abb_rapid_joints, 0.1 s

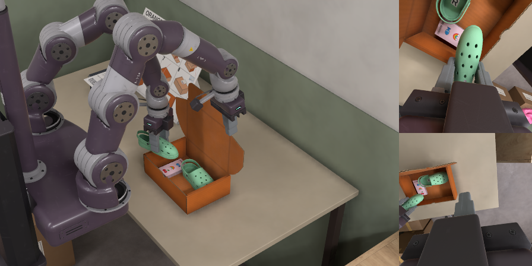R joints 2 17 -3 115 1 41 -2, 452 -201 330, 17 0 -98, -1 -100 -1, 0. L joints -18 31 23 108 -1 18 -49, 392 83 128, 0 1 -100, -93 -38 0, 40. Torso joints 794. Base. Camera -429 -1271 1349, 47 65 -60, 81 -58 0
T_ROB_R: MoveAbsJ [2.0,17.1,-2.9,115.0,0.8,40.8,-2.2], vmax, fine, tool0;
T_ROB_R: g_MoveTo 0.0;
T_ROB_L: MoveAbsJ [-18.0,30.8,23.4,107.7,-1.2,18.0,-48.8], vmax, fine, tool0;
T_ROB_L: g_MoveTo 39.9;
Set_torso [794.0];
Set_base [0.0,0.0,0.0];

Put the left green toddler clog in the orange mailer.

T_ROB_R: MoveAbsJ [2.1,17.1,-2.9,115.0,1.0,40.8,-2.3], vmax, fine, tool0;
T_ROB_L: MoveAbsJ [-25.9,33.7,21.7,103.0,0.6,21.3,-53.6], vmax, fine, tool0;
T_ROB_L: g_MoveTo 36.6;
Set_base [-0.1,0.1,0.0];
